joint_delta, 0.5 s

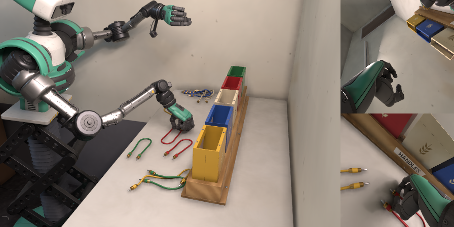R joints 52 10 -49 82 12 -86 54, 589 -25 -4, -6 1 -100, 99 -16 -6, 1, tips 17 35 105, 19 56 107, 6 45 63, -10 42 57, -22 42 51. L joints 93 52 -61 106 71 -32 -64, 623 90 429, 99 -9 -11, 9 100 0, 10, tips 18 -29 106, 18 -65 108, 6 -43 74, -10 -40 66, -21 -39 60. Torso joints 246. Base. Camera 623 -1229 641, -6 90 -42, 100 7 -1

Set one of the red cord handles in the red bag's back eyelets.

R513509505536506476477499t502514493i503487493m500500500r500502499l501499500 L500500500500500500500501t500500500i500500500m500500500r500500499l500500500
